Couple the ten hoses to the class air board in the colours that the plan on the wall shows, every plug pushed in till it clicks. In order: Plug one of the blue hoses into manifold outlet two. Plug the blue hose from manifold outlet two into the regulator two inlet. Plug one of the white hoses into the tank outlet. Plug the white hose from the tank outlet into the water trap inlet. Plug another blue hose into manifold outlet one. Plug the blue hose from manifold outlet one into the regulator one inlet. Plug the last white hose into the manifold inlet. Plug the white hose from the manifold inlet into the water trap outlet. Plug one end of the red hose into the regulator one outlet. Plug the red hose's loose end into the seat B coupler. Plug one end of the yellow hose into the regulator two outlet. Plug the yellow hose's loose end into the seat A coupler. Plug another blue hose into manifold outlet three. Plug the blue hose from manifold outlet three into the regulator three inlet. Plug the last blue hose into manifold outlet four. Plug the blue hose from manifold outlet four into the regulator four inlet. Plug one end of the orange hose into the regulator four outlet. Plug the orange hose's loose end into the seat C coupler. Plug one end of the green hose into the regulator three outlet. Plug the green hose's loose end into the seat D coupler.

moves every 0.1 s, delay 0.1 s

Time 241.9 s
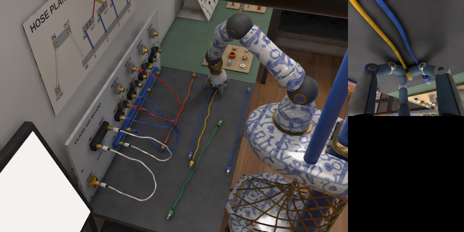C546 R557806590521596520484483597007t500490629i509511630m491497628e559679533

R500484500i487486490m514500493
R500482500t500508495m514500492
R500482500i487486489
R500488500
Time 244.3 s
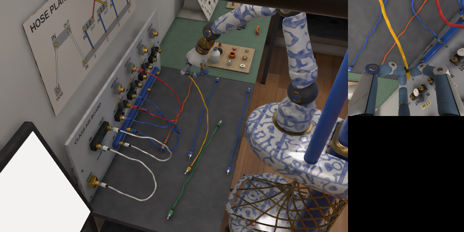C546 R511753553461592499408461506007t500490630i508512631m490497629e595651524

R451511478491466505500
R450519485492474504500
R453521490495484503500
R459519493497492501500
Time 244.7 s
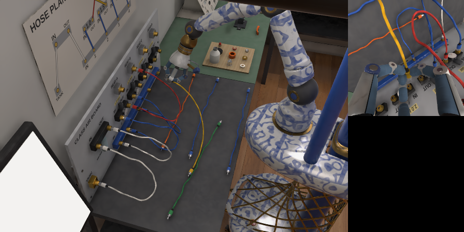C546 R491757544462589473415455472007t500490630i508512631m490497629e580664539

R465516497t500514490i481481481m521497484
R472511501
R478507503
R487504503
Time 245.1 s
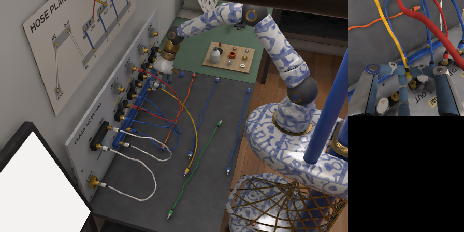C546 R477762543463588470416455469006t500491630i507512632m491497629e570674542

Rt500511493i485483486m517499489
Rt500509494i487484488m515500491
Ri487484487
R500500500500500501500
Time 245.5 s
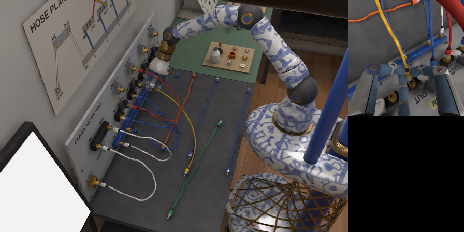C546 R475763544463588470416454469007t500491631i507512632m490497630e569675542

R498499500500499500500
R496499501500496499500
R494499502499495498500
R494500502
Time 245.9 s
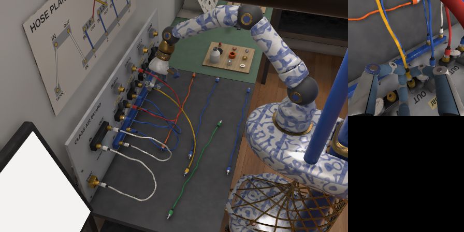C546 R474763544464588469417455466007t500491631i507512632m490497630e567677542

R495500502
R495499502
R494500502
R492500502t500510493i486484486m516499489
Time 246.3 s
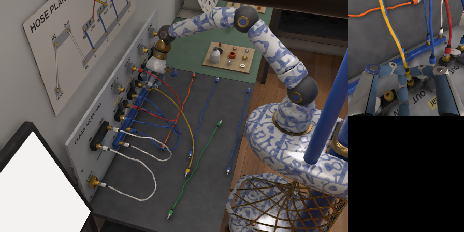C546 R472763545466588468417455466007t500490631i508512632m491497630e566679543

R491500502t500512491i483483483m518498487
R490500503t500514490i482482481m520498485
R489500503t500515489i481482480m520498484
R488500504
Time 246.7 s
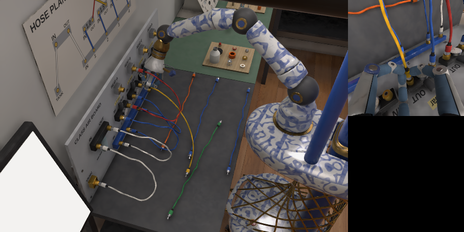C546 R470762546466588468417455466007t500489631i508511632m491496630e564681543

R491500503
hold
R494500501
R498500500
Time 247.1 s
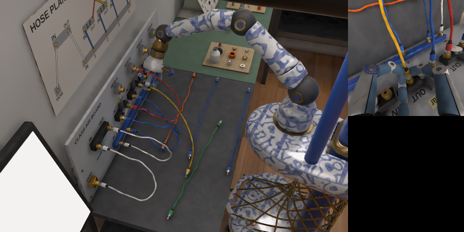C546 R469763546466588467417455466007t500488631i508510632m491495630e564682543

R500500500
R501499499
R501499499
hold
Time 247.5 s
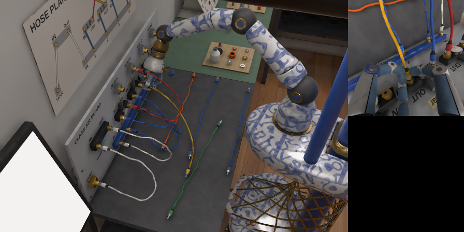C546 R470763546465588468418455466007t500490631i507511632m491496630e564680543

Rm521497483
hold
hold
Rt500508495i489490491m511497492
Rt500499500i499500500m501500500
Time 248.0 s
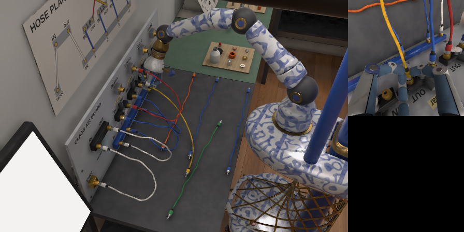C546 R470763546466588468417455466007t500490631i507512632m491496630e564680543

R501500500i501500500m499500500
R502500499t500499500i501500500m499501500
R504499499t500499499i502500499m499502499
R506497498t500498499i502501499m499502499
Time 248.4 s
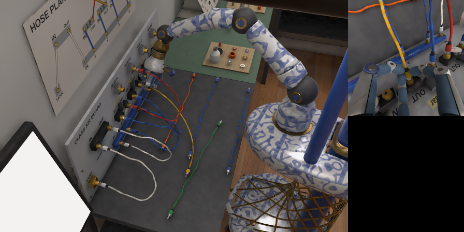C546 R471763545466588468417455466011t500488632i509513633m488497631e565680543

R509492497t500492500i509502499m491509500
R511488497t500492501i509500500m490513501
R517487500i507498501m490514502
R524487504m498508502
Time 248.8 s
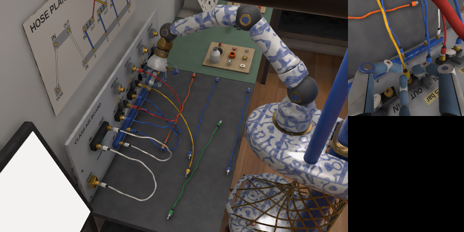C546 R475759544465588468417455466026t500480632i517513632m480508631e570674542

R533484506501498500500
R541481506502496499500i501499500m503500501
R550477506503491499500
R555473504505485499500
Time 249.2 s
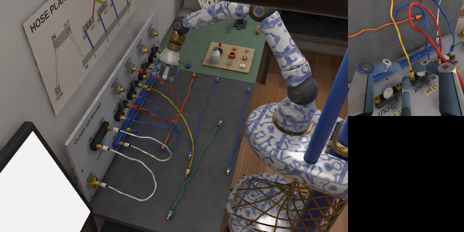C546 R489752546467589469419456462027t500479632i518511633m481511633e579667541

R556470493507481499500
R551471479508479499500
R540478460508478500500
R528489447508478500500
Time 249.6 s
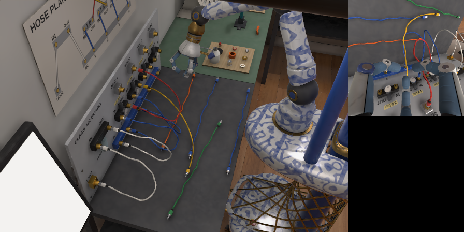C546 R513740538475592471435462434027t500479632i519511632m481511633e598652528

R518505440508479501500
R512519439507479501500
R508530441507479502500
R505534443507479503500
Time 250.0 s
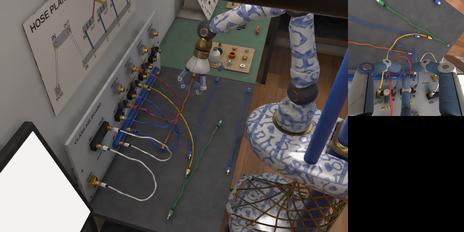C546 R518747513481595476459470414027t500479632i519511632m481511633e601648517

R505536443506479504500
R504536445506480505500
R505537445505480506500
R504537444505480506500
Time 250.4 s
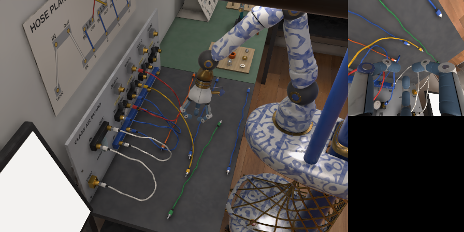C546 R520763490482596479488476404027t500479632i519511632m481511633e592650516

R503538446505480507500
R501540448504481507500
R496544457503486505500
R491546469501493503500
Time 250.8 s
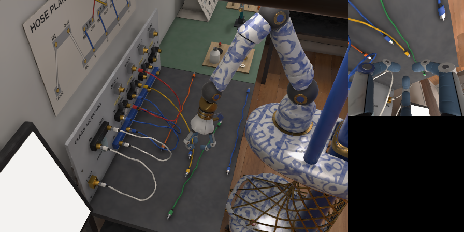C546 R520780469480596480515483403027t500479632i519511632m481511633e576657508

R486543483
R485538494500500501500
R485530501
R487523504
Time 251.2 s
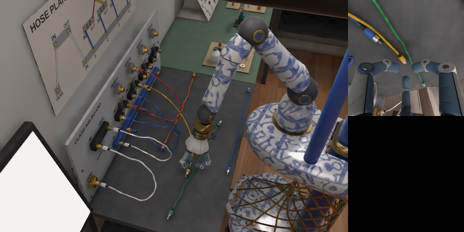C546 R514796464479596479518483403027t500479632i519511632m481511633e562667502

R492513503
hold
hold
hold
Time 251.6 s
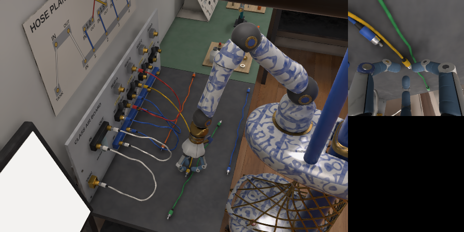C546 R512799465479595479518483403027t500479632i519511632m481511633e560670501

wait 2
R500501501
R499503501
R498505501500501500500
R498505500
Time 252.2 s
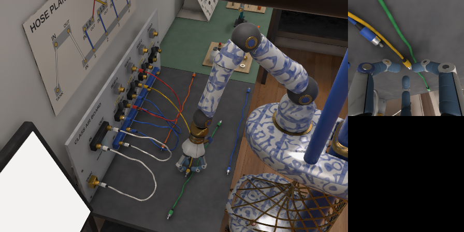C546 R512800465478595479518483403027t500479632i519511632m481511633e559670501

R498505500
R498505500500501500500
R498505501
R498505501
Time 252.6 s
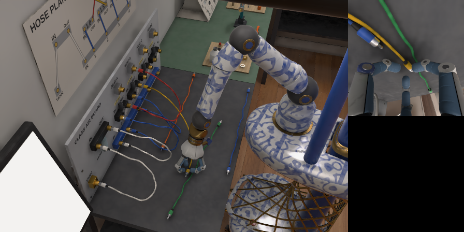C546 R511802465478595480516483403027t500479632i519511632m481511633e557672500

R498503501
R497501501
R497500501
R496500501
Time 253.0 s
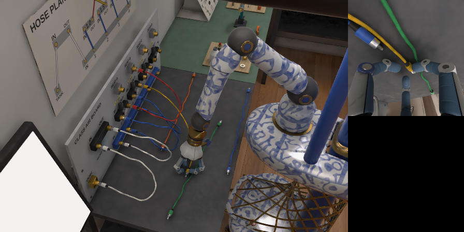C546 R509804465478595480516483403027t500479632i519511632m481511633e556673500

R497502501
R499503501
R500504501
R500505500
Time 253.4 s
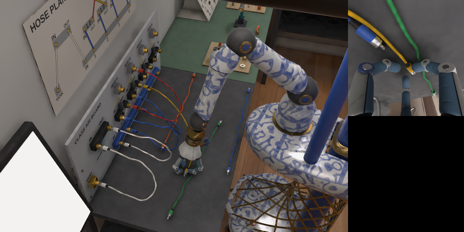C546 R509805466478595480516483403027t500479632i519511632m481511633e555674500

R500505500
R500505500
R500499500t500499501
hold
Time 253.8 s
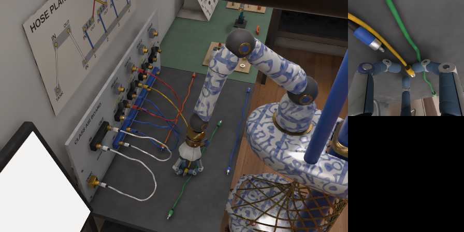C546 R509806466478595480516483403026t500480631i519512632m481511633e555675500

Ri500499501
hold
hold
hold
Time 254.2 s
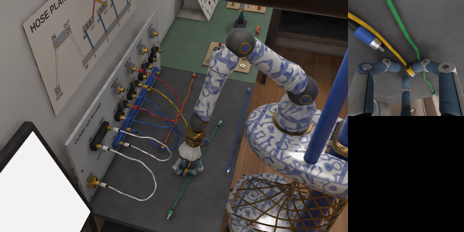C546 R509805466478595480516483403027t500478633i519511633m481511633e555674500

hold
R500500500500503500500
R500500500501506500500i499499500
R500500500501508500500
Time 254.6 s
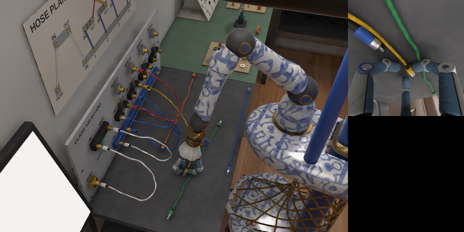C546 R509805466478596480513483402027t500478633i519511633m481511633e556674498

R500499500500507500500
R500499500500504501500
hold
hold
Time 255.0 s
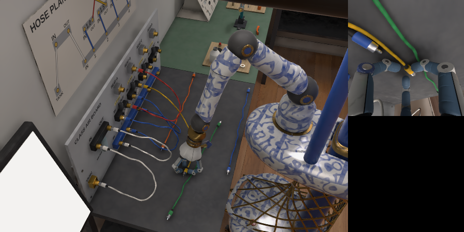C546 R509805466476595482506483402026t500478633i518510633m481511633e557673495

Ri500501501
Ri501501501
R500501500t500505500i495498500m504497500
R500502500
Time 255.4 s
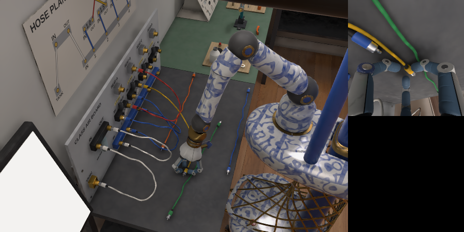C546 R509805466476595483506483402026t500478633i518510633m481511633e556673495

R500503500t500505500m505497500
Rt500504500i495497500m505498500
R499502500t500503500i500499500m501500500
Rt500501499i497498498m504499498
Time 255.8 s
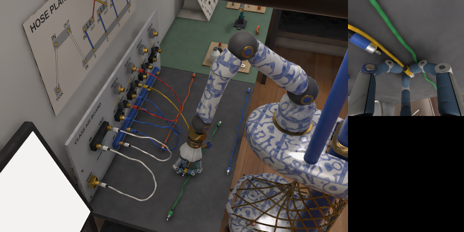C546 R509805466476595483506483402016t500484633i514509633m486507634e556674495

Rt500507495i488492491m513493491
R500502500t500513490i480488484m520489483
R500502500500501500500t500515489i478487481m523488480
Rt500513491m521493483
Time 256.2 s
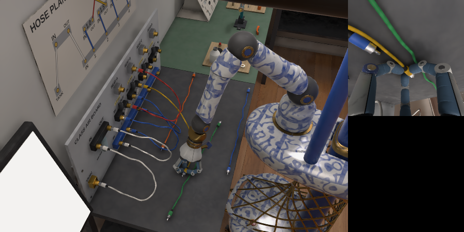C546 R509806466476596483506483402009t500489630i512509631m490499629e556674495

R499499500t500512492i480484483m518497487
R499495500
R500491500t500511493i483484485m518498488
R500487500t500508495i487486489m514501492
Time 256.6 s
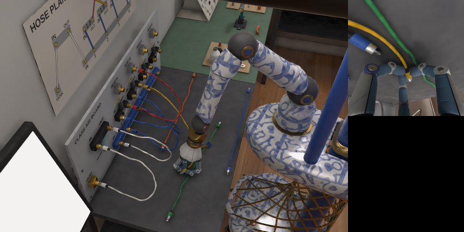C546 R509805466476596483505483402007t500490630i508511631m491496629e557673495

R500484500
R500481500
R501484500
R501491500
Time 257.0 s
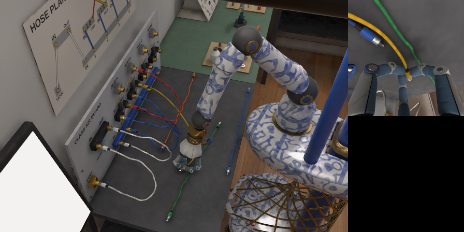C546 R509798466476595483505483401007t500490630i508512631m491497629e561668497

hold
hold
hold
hold
R505490499
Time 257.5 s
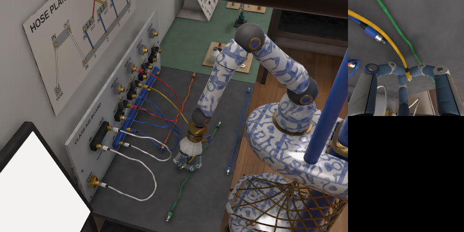C546 R509797466476596483505483402007t500490630i508512631m491497629e561668498

R509479498
R510467500500502499500
R507460503499505498500t500509494i486485487m515500490
R500451509497511497500t500511493i484484485m517499488
